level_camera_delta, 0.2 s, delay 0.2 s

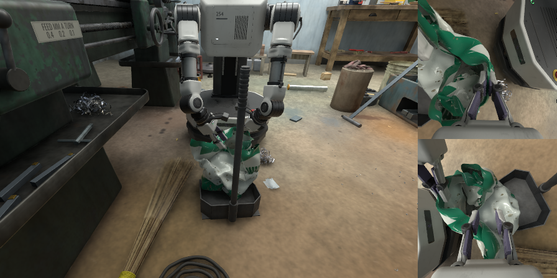R 58 453 733, 56 82 12, -28 32 -91, 34. L 149 453 827, -41 75 53, 43 -36 83, 2. Camera 733, 0 52 86, 100 0 0

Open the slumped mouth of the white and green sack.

R513518510518511507500 L500500500500500500498
